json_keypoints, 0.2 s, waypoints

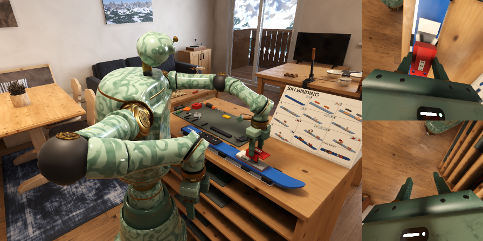R 282 -372 129, 0 0 -100, 17 98 0, 54. L 530 -19 102, -1 -1 -100, 72 70 -1, 49. Base. Camera 321 -848 653, -12 89 -44, 99 11 -4
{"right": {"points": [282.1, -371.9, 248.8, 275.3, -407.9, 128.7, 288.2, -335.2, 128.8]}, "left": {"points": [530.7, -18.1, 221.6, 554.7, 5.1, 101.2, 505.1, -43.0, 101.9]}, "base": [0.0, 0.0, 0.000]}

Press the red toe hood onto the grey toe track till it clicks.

{"right": {"points": [282.4, -371.9, 248.8, 275.6, -408.0, 128.8, 288.5, -335.2, 128.9]}, "left": {"points": [532.0, -16.4, 219.1, 551.9, 3.6, 98.8, 509.5, -37.5, 99.4]}, "base": [-0.1, 0.0, 0.000]}
